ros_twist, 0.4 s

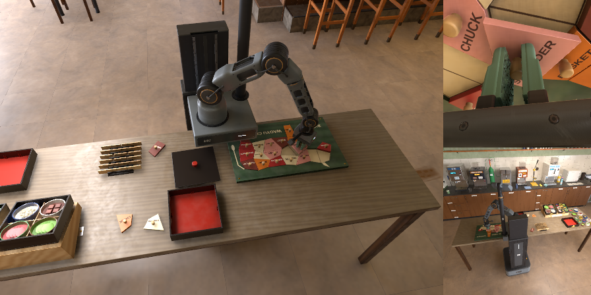R 234 412 39, 0 -1 -100, -78 -63 1, 12. Base. Camera 1076 -150 1148, -63 12 -77, 19 98 0

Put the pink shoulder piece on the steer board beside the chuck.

twist: {linear: {x: 0.002, y: -0.012, z: -0.007}, angular: {x: -0.13, y: -0.16, z: -0.04}}
gripper: {position: 0.000}
cmd_vel: {linear: {x: 0.000, y: 0.000}, angular: {z: 0.000}}
